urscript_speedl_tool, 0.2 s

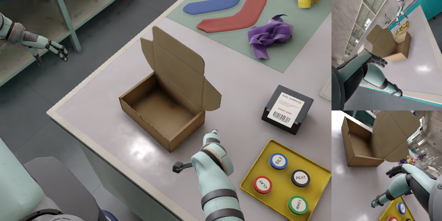R 70 796 408, 2 100 9, 20 -9 98, 78, tips 12 -6 105, 18 84 105, 4 85 105. L -407 731 722, 21 98 0, -98 21 1, 78, tips 13 6 105, 17 -85 105, 4 -84 105. Base. Camera 924, -5 82 57, 100 6 0

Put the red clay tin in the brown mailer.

speedl(in_tool([-0.210, -0.041, 0.016, 0.07, 0.03, -0.56]), a=5) # right
rq_move(11) # right
set_thumb([0.000, 0.000, 0.000]) # right
set_index([0.000, 0.000, 0.000]) # right
set_middle([0.000, 0.000, 0.000]) # right
speedl(in_tool([0.001, -0.002, 0.000, 0.00, 0.00, 0.00]), a=5) # left
rq_move(10) # left
set_thumb([0.000, 0.000, 0.000]) # left
set_index([0.000, 0.000, 0.000]) # left
set_middle([0.000, 0.000, 0.000]) # left
set_base([0.000, 0.000, 0.00])
